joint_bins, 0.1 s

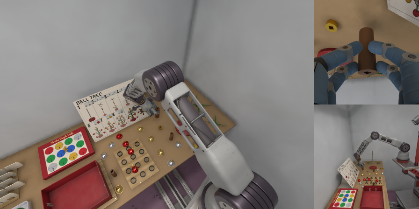R joints 10 60 82 -35 55 46, 792 -218 108, -26 -43 -86, 86 -51 0, 7, tips 18 -13 144, 18 10 144, -18 22 147, -18 -21 146. Torso joints 521. Base. Camera 360 223 939, 43 -46 -78, -73 -68 0

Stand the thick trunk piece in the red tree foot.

129 119 134 129 129 129 41 128 128 128 128 128 128 128 128 128 128 128 128 128 128 128 128
